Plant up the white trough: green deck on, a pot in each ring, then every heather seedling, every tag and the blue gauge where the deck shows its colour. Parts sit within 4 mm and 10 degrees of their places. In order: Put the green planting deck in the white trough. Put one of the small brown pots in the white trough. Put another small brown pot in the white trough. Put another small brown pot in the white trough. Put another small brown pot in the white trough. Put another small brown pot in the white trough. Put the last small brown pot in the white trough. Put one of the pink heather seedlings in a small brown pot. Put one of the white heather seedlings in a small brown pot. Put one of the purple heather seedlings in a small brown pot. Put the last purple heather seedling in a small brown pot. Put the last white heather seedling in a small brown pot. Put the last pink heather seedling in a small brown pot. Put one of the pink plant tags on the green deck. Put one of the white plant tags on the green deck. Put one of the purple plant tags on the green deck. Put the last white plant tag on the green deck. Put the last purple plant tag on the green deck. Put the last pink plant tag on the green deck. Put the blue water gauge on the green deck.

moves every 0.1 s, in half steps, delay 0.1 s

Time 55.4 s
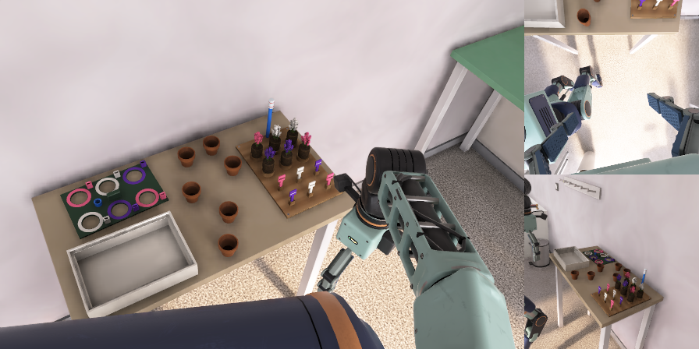C550 R554687350500600499570501572138e546592267

hold
B500499500
B500495500
B499491500
B498486500
B498482500
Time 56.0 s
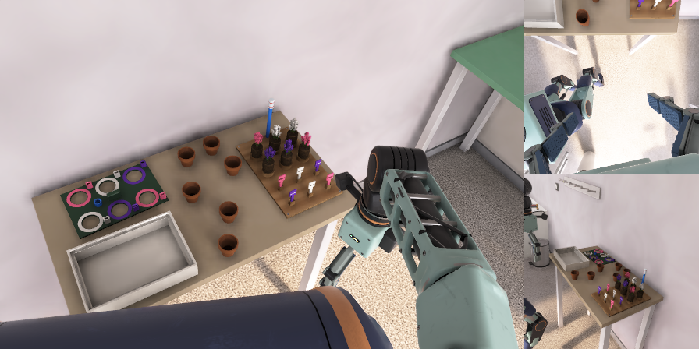C550 R555687351500600499570501572138e547592268

B498477500
B498474500
B497471500
B497468500
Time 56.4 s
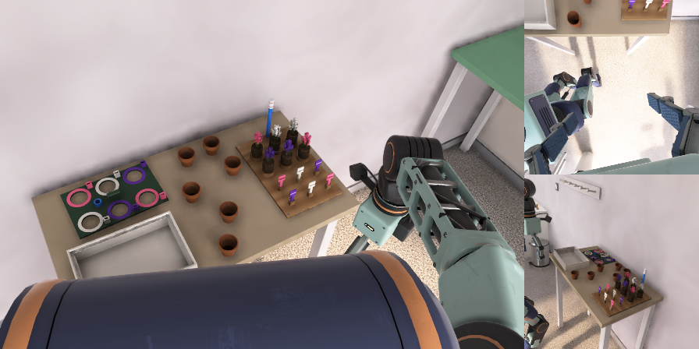C550 R564687358500600500570500572138e557592276

B497467500
B497465501
B497464501
B496463500
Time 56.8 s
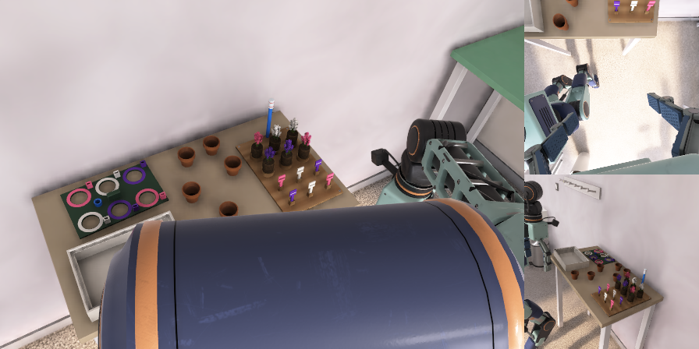C550 R574687367500600499570501572138e566592284

B496462500
B496463500
B497466500
B497468500
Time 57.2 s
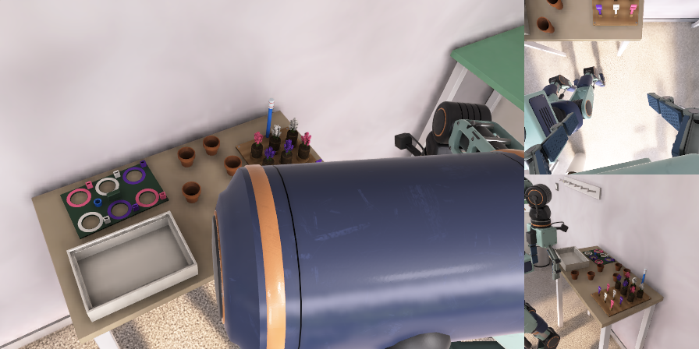C550 R587687377500600499570501572138e579592294

B497469500
B498472500
B498476500
B498480500
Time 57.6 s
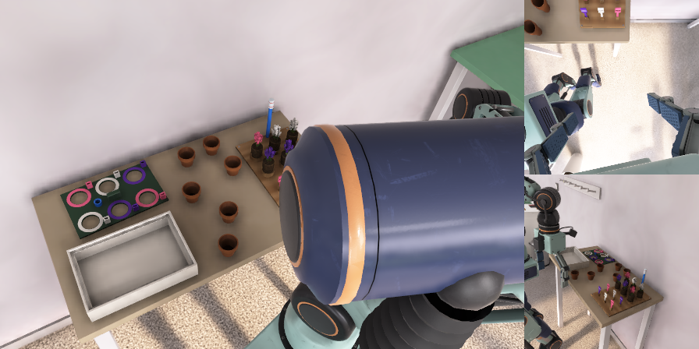C550 R597687386500600499570501572138e589592303

B498483500
B499488500
B499493500
hold
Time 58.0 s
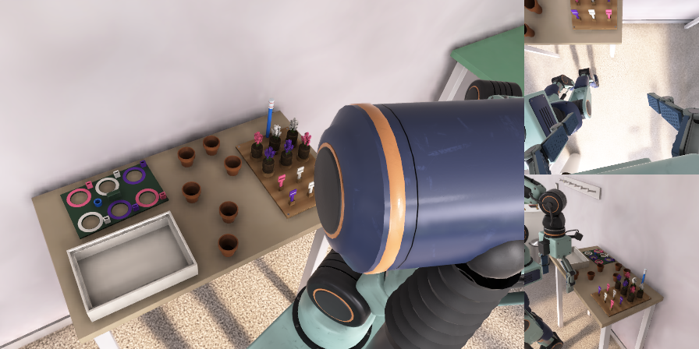C550 R603687391500600499570501572138e595592308

hold
hold
hold
hold
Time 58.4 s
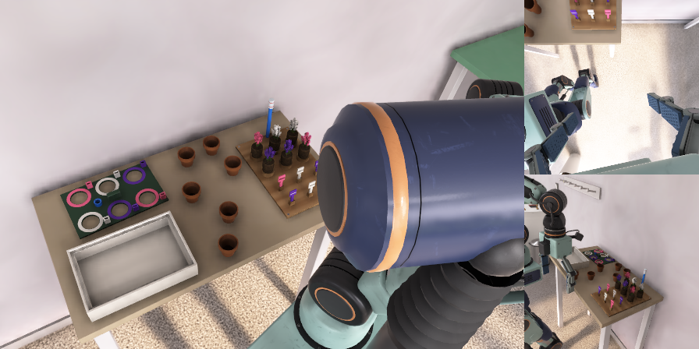C550 R603687391500600499570501572138e595592308

R493500507500496500500
R482500516500492500500
R464500532500486500500
R449502545500480500500
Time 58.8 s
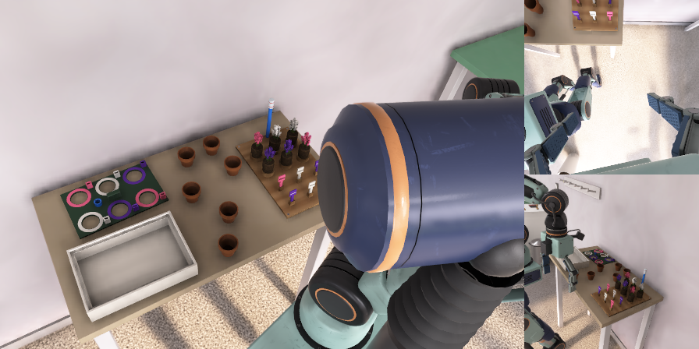C550 R601687393500600499568501574138e596592310

R430502557500474500500
R416504563500472500500
R408506562501470501500e504492575
R404506558501468501460e502496574
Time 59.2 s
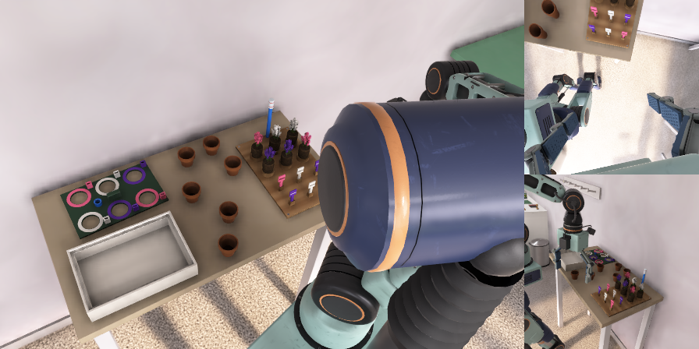C550 R587688405500600499553501585138e596589324

R402508551501470501460
R400508548501472501460
R397508543501472501460
R395508538501470501460
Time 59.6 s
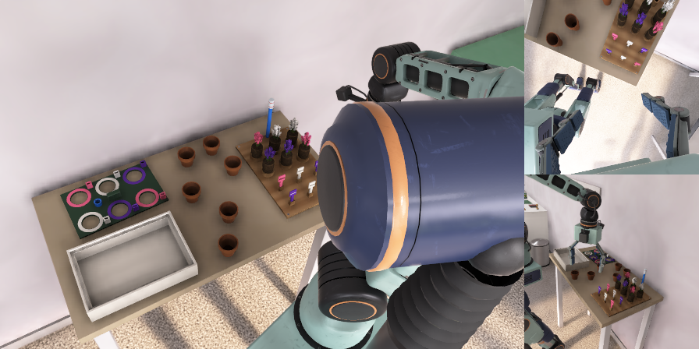C550 R566689417500600499532501595115e594588341

R392508533501472501460
R390508529501472501460
R392508522501474501460
R389508516503474503500
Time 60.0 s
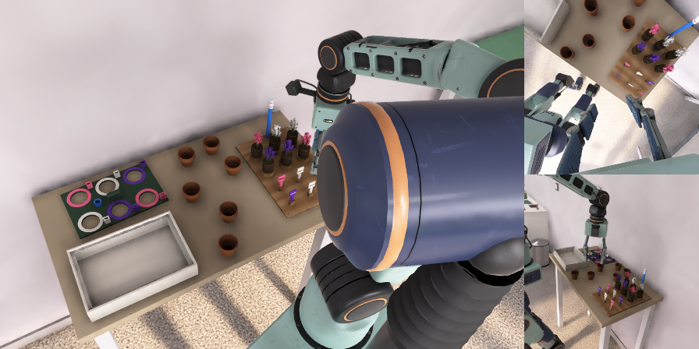C550 R543691424501600499511501599057e587587358

R387510512501474501500
R387508506501474501500
R390506500500476503500
R388506493500476503500
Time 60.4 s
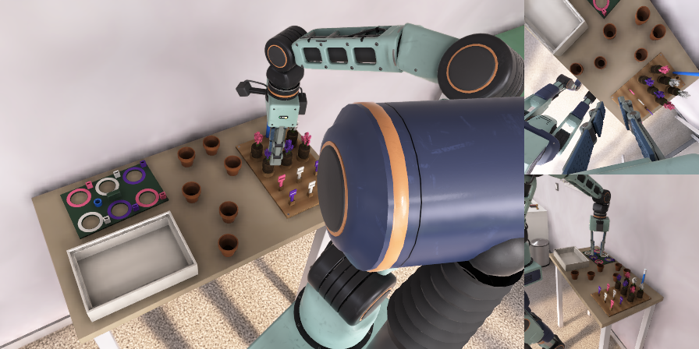C550 R519693427501600499492501600032e578590373

R389506489501478501500
R391506485501478501500
R393504479501478501500
R393504473500478503500
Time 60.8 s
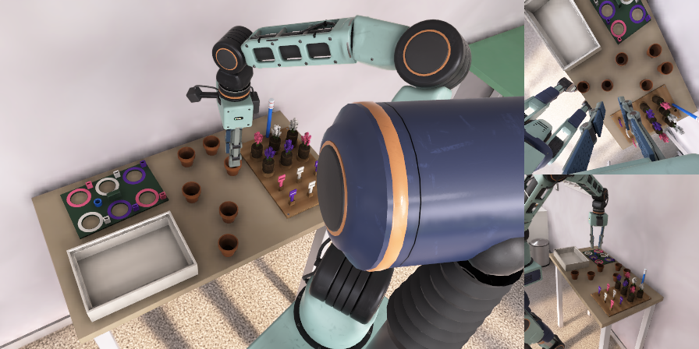C550 R494695425501600499474501597032e566594386

R392504469500478503500
R394504466501480501500
R397502461501480501500
R400502455501480501500
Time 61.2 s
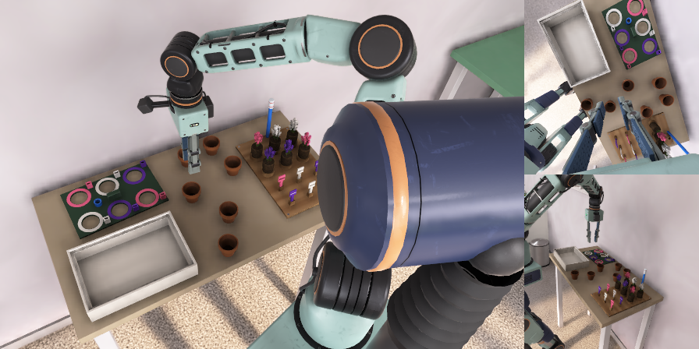C550 R471696419500600499459501591032e551599395

R415502459500484500500
R431500465499486501500
R454500476500490503500
R474500484
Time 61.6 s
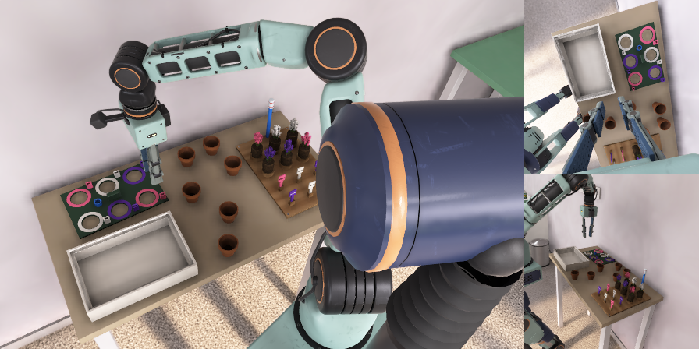C550 R452696410501600499447501585032e535604399

R487500493
hold
hold
hold
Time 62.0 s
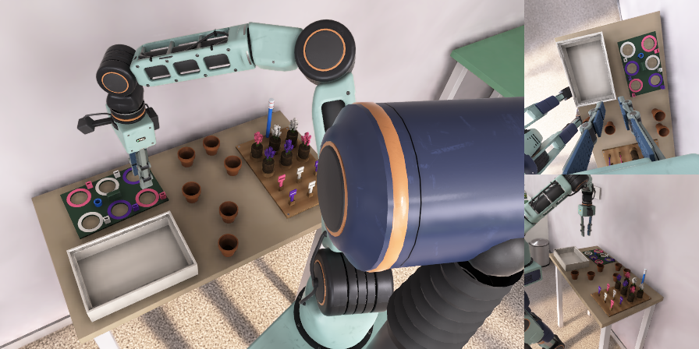C550 R448696408500600500446500584032e532605399

R500500500500498500500
hold
hold
R499492501
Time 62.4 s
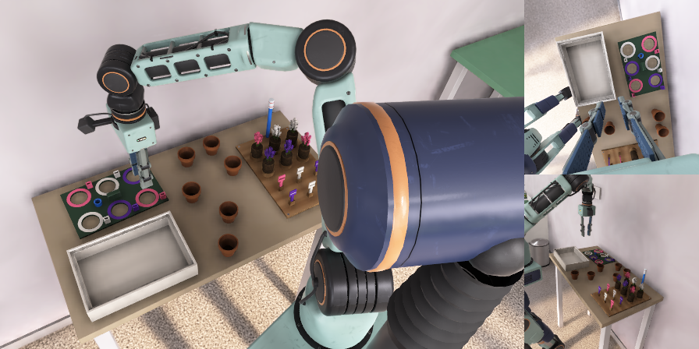C550 R448696408500600500445500584032e532605399

R496486504
R483494515
R468510525
R454530537
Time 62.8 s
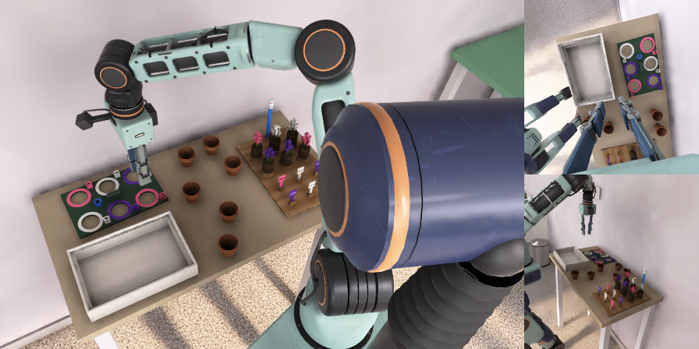C550 R446695411500600500445500584032e529607400

R445546544
R442558547
R442568547e435560516
R442574547
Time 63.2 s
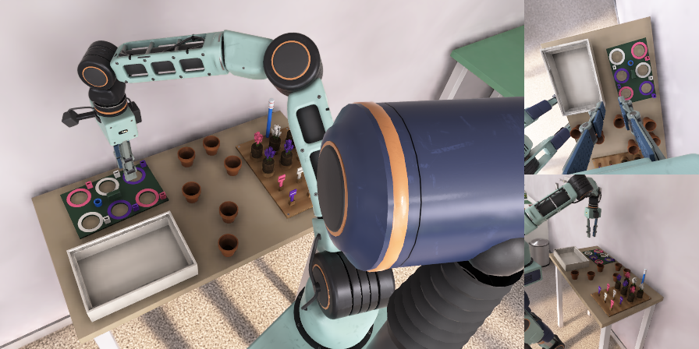C550 R434705420501600499445501584032e516620405

R443578546
R450582541
R459582535
R465578528501500501500
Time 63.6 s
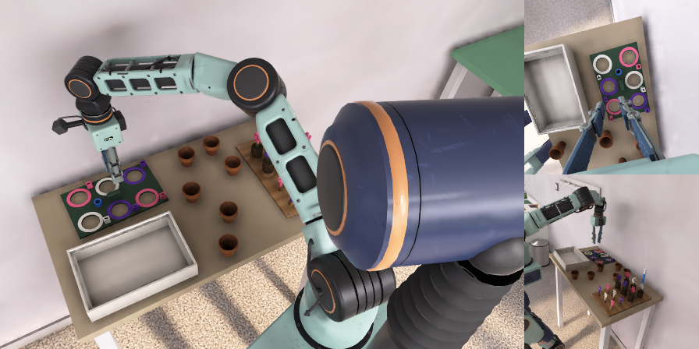C550 R424720428501600499445502583032e506632406

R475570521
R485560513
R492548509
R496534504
